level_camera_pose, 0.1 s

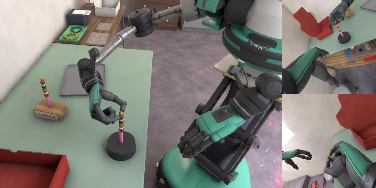R -31 461 453, 89 28 -37, -38 -1 -92, 10, tips 17 29 106, 17 65 108, 6 43 74, -10 40 66, -22 39 59. L 187 471 371, -1 100 0, 97 1 23, 96, tips 15 12 123, 21 -106 124, 4 -106 125, -13 -107 122, -28 -104 102. Camera 617, 3 64 77, 100 -5 0
R492615363589528463462499408010t500500500i500500500m500500500r500500500l500500500 L547618343499600500597501523096t500500500i500500500m500500500r500500500l500500500

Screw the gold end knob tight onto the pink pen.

R493615363589526463462499408010r500500499
